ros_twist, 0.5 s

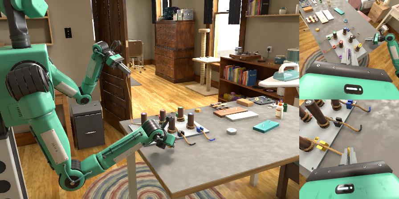R 633 -210 834, 63 39 -67, 52 -85 0, 6. L 542 153 1141, 59 -52 -62, -66 -75 -1, 6. Base. Camera 145 -1182 1420, 35 89 -31, 93 -37 -3

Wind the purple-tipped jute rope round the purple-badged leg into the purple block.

right_twist: {linear: {x: -0.001, y: -0.001, z: -0.023}, angular: {x: 0.00, y: 0.00, z: 0.00}}
right_gripper: {position: 0.000}
left_twist: {linear: {x: -0.013, y: -0.009, z: 0.025}, angular: {x: 0.01, y: 0.00, z: -0.03}}
left_gripper: {position: 0.000}
cmd_vel: {linear: {x: 0.000, y: 0.000}, angular: {z: 0.000}}
